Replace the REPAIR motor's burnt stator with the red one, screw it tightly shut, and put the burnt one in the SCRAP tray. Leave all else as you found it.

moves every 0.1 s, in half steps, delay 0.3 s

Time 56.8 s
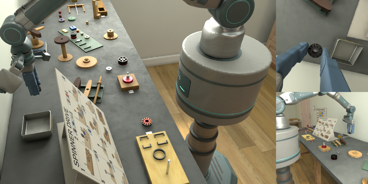C540 R405655431500600500524500403039e488544449

R526514406498498501500
R519526438
R510530471
R506520494
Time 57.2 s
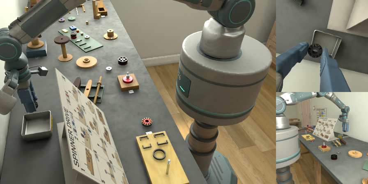C540 R410655408500600501524501403039e490546437

hold
hold
hold
hold
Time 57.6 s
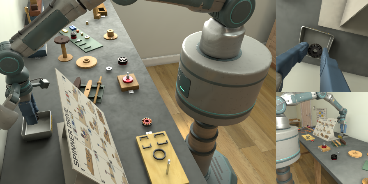C540 R411660402500600500525500403039e491551432

hold
R500496504
R501496506
hold
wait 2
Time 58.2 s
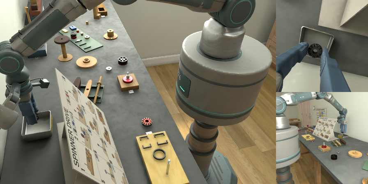C540 R411660402500600500525500403039e491550432

R505508501
R507520500500502500500
R507536500
R505544501500502500500
R504546502
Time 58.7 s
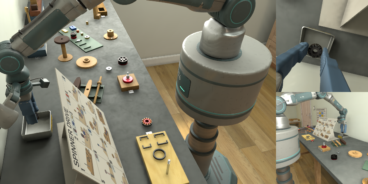C540 R411661402500600500525500403039e490551432

R504540502
R504526502
R503516501
R501510502
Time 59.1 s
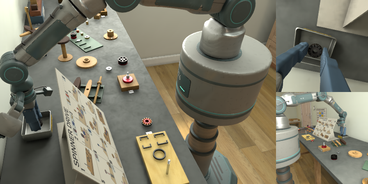C540 R412670402500600500524500403039e489556431

R501510502500500500510
R502508503500500500506
hold
hold
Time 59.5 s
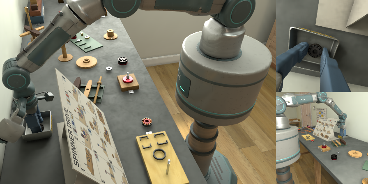C540 R412674402500600500524500403039e489560431

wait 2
R504494500
R505478497
R505446497
R501414502
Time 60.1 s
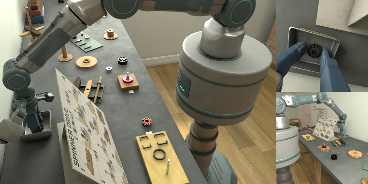C540 R412675402500600500524500403045e488560431

R494394513
R486390524499498498510
R478394541499492498500
R476402554500486500500
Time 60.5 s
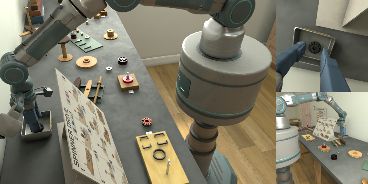C540 R412666401500600500524500403045e490553431

R494412569500476500500
R520420577500464500500
R554436580500450500500
R582456575502442499500
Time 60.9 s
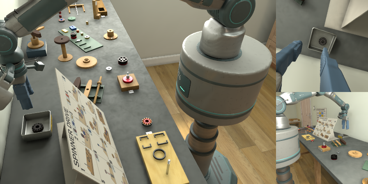C540 R408645408500600500529500404055e492542437

R603478567502438499500
R610492560501438497500
R615504553501440497500
R614510544501442497500
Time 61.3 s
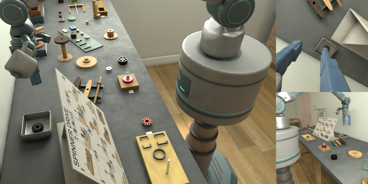C540 R415633422499600500553500415055e500523445

R618518530501446497500
R617522521501452497500
R616526511500456500500
R615528502500460500500
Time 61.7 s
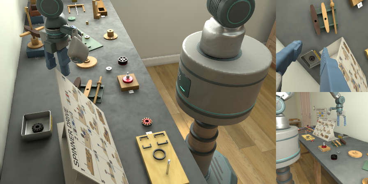C540 R439632435499600500587501450055e512507451

R613532491501464497500
R609534484501470497500
R607536476501474497500
R605536473499476498500
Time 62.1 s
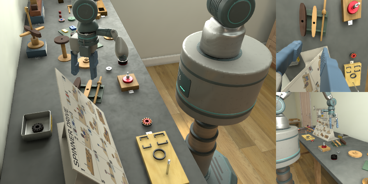C540 R463638437499600500598501481055e521499452

R602538468499478498500
R600540464500480500500
R599542460500484500500
R597544459499486498500
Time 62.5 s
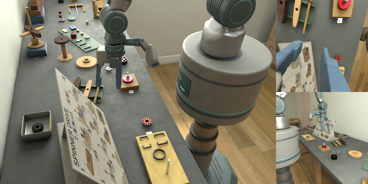C540 R484646432500600500600500501055e526497447

R588548460499486498500
R576550464499488498500
R553546476499492498500
R529536490
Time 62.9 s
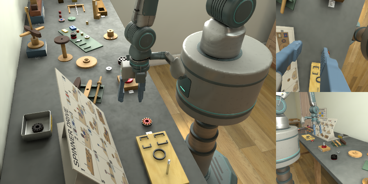C540 R504655424499600500599501514055e528499436

R508520498
R502504499500500500500
R500496500
hold
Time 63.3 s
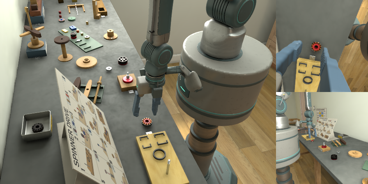C540 R516665418500600500598500520055e525506425

R501498502
R502506499500506500500
R501518497500514500500
R501532495500520500500
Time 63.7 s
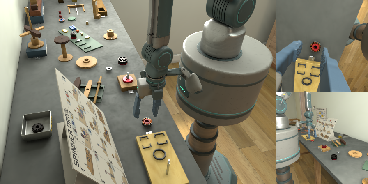C540 R516665418500600500598500520055e525507424

R501540495500518500500
R501534497498512501500
R500522500
R499514503
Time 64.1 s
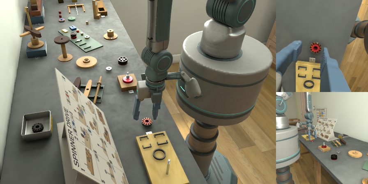C540 R516669417500600500599500512055e522510422

R499510503
R501506502
hold
R501500502
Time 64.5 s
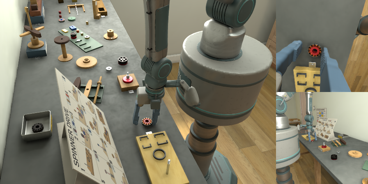C540 R516675417500600500600500506055e519516419

R501500502500500500460
R501500502500500500460
R501500502500500500460
R501500502500500500461
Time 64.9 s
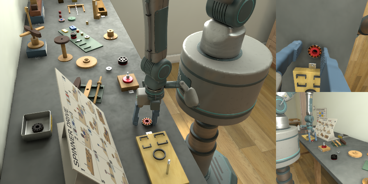C540 R516676417500600500600500507055e518517418

hold
hold
R501484502
R502466503
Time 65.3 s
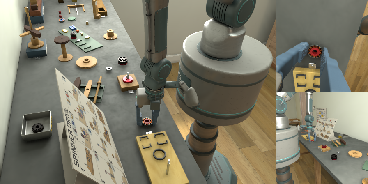C540 R516676417500600500600500507039e518517418

R499434510500502500500
R494412522500506500500
R486410543500514500500
R479428566500524500500
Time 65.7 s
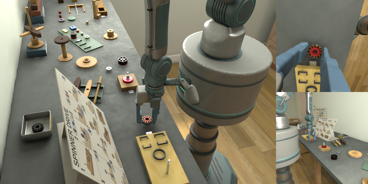C540 R516672417500600500600500506039e520514420

R469456586500530500500
R467478597502534499500
R464492600502536499500
R463496603501536502500
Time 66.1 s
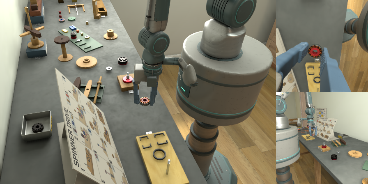C540 R512656427500600499600500494039e528499434

R463500603501536502500
R465500602503536501500
R464500600502534499500
R464502596503532501500
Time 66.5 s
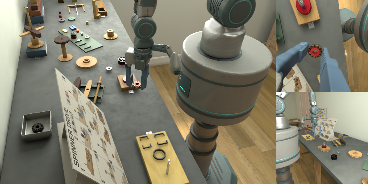C540 R505654447500600499595500470039e525497450

R469504581501528502500
R477508563501522502500
R485514541503514501500
R491518524503508501500
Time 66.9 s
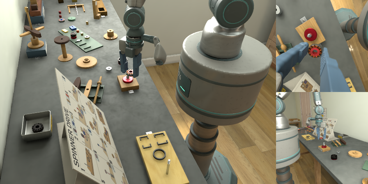C540 R498655467500600499586499448039e521498466

R496512509
R501502502500502500500
hold
hold
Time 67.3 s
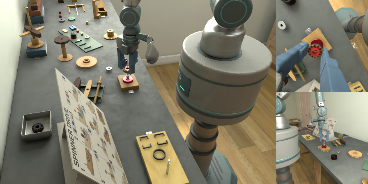C540 R494658475500600500580500440039e517501472

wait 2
R501498497
hold
R502498496
hold
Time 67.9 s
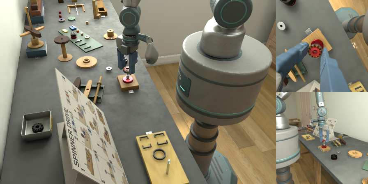C540 R494658475500600500580500440039e517501473

R502498499
hold
R502502499
R503512501
R503520501
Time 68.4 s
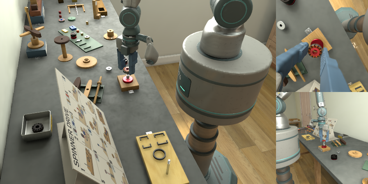C540 R494658474500600500580500440039e517501472

R503522501
R502520499
R502516499
R502514499
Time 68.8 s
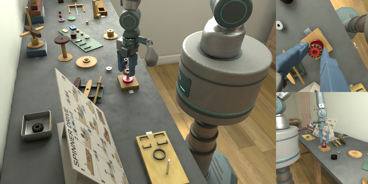C540 R494661474501600500580499440039e514503473

R502516499
R502522499
R502524499
R502528499
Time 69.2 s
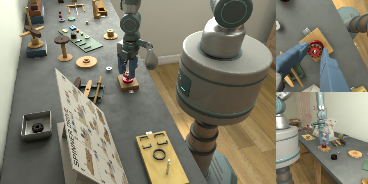C540 R494664474500600500580500440039e511506473

R502528499
R502524499
hold
hold
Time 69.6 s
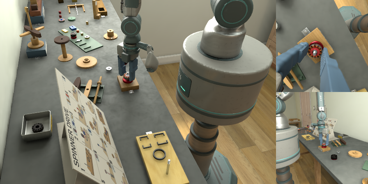C540 R494667474499600500580501440039e509508473

R502510499
R502506499
R502500499
R500496500
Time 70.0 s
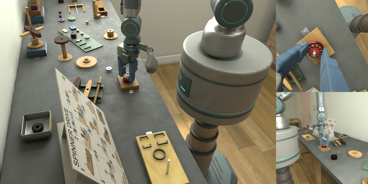C540 R494668474499600500580501440039e508509473

hold
hold
R500498500
R500500500501500502512
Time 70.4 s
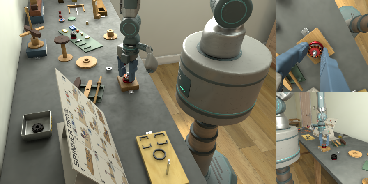C540 R494668474500600500580500440039e508509473

hold
hold
hold
hold
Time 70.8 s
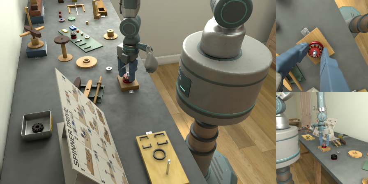C540 R494668474500600500580500440039e508509473

hold
R502490499
R503476498
R505448504500498500500
R502430520500494500513
R496444556500484500500
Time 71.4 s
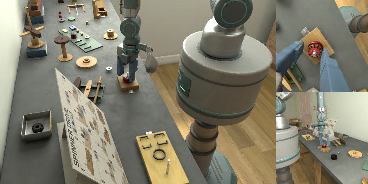C540 R495667474500600500580500440051e509509473

R491474591500476500500
R487494612500472500500
R485498616500470500500
R488500617500470500500
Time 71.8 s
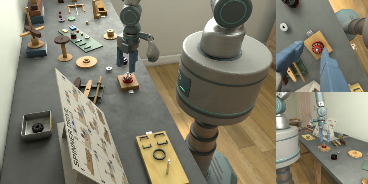C540 R495657477500600500582500442051e519500476

R488506614502472499500
R489522602503474501500
R490538585503478501500
R495542554503486501500
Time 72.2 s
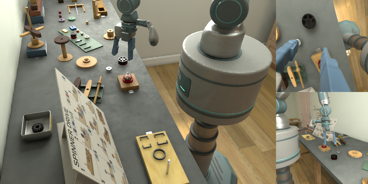C540 R491656502500600499593500463064e521501491

R499536526
R501520506503498501500
R502506499
hold
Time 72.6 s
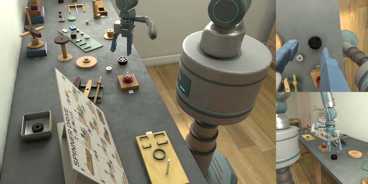C540 R489662520500600499597500477064e518508503

hold
R502510499
R503524501
R503540501
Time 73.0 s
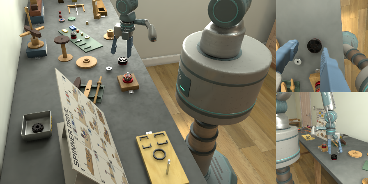C540 R489665521500600500598500478064e517511505

R502544499
R501536497
R499520498
hold
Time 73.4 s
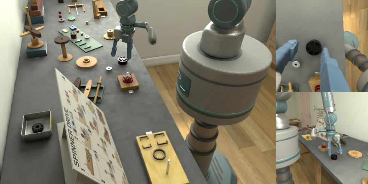C540 R489668521500600500598500478064e514514506

hold
hold
R502498499500500500460
R502498499500500500460
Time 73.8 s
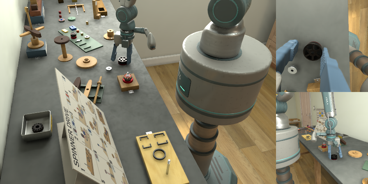C540 R489675521500600500598500478064e511519508

R502498499500500500460
R503498498500500500460
R503498498500500500460
R502498499500500500490
R502498499500500500490
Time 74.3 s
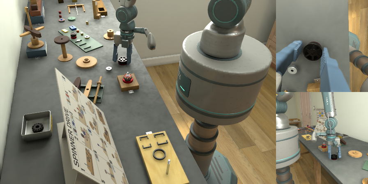C540 R489675521500600500598500478048e511519508

R502498499500500500490
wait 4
R502482499
R502462496
R503432489500498500500
R506412475500494500500
